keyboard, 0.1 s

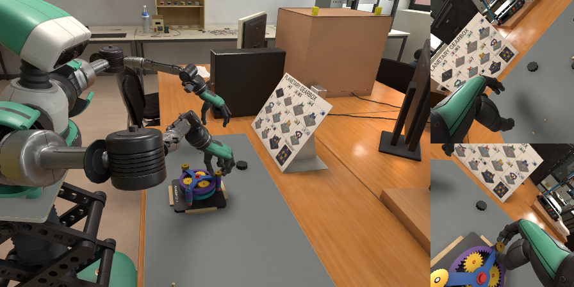R 18 552 801, 0 100 0, 94 0 35, 20, tips 13 29 123, 24 64 125, 5 64 124, -10 43 56, -22 42 51. L 6 517 1099, 0 100 0, -99 0 11, 67, tips 15 -6 124, 24 -88 125, 6 -87 125, -10 -40 66, -21 -39 60. Base. Camera 1377, 1 49 87, 100 -2 0

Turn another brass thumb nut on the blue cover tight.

R> f1 q10 x1 L> x1
